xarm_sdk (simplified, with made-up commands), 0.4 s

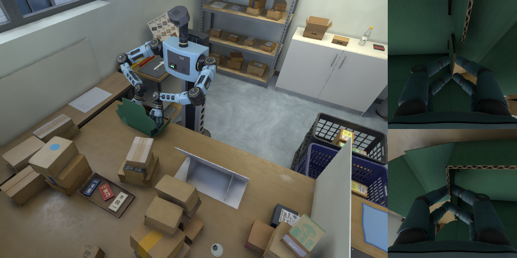R 457 -177 60, 41 -14 -90, 3 99 -14, 0, tips 18 -8 131, 19 5 130, -19 -2 124, -19 -9 132. L 485 51 75, 54 17 -82, -12 99 12, 7, tips 18 12 131, 19 -11 131, -19 -10 130, -19 8 130. Base. Camera 1253 863 1186, -59 -37 -72, -55 83 3
right.set_servo_cartesian([457.3, -176.7, 59.9, -171.3, 24.1, -178.1])
right.set_gripper_position(0)
right.move_thumb(18.4, -8.1, 130.6)
right.move_index(18.6, 4.6, 129.9)
right.move_middle(-18.6, -1.5, 124.2)
right.move_ring(-18.6, -8.8, 131.7)
left.set_servo_cartesian([484.9, 51.0, 74.9, 171.6, 33.7, -177.8])
left.set_gripper_position(50)
left.move_thumb(18.5, 11.6, 130.8)
left.move_index(18.6, -11.1, 130.7)
left.move_middle(-18.6, -9.8, 130.3)
left.move_ring(-18.6, 8.4, 129.9)
base.move(0.0, 0.0, 0.0)

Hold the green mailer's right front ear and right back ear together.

right.set_servo_cartesian([459.1, -178.8, 48.6, -171.3, 23.2, -178.2])
right.move_thumb(18.7, 10.2, 120.9)
right.move_index(18.6, -21.4, 113.3)
right.move_middle(-18.6, -17.4, 116.1)
right.move_ring(-18.6, 20.5, 113.8)
left.set_servo_cartesian([465.5, 54.8, 135.8, 178.0, 17.5, -177.4])
left.set_gripper_position(333)
left.move_thumb(18.5, 30.2, 130.8)
left.move_index(18.6, -30.3, 130.8)
left.move_middle(-18.6, -29.5, 131.2)
left.move_ring(-18.6, 29.9, 130.8)
base.move(0.1, 0.2, 0.0)
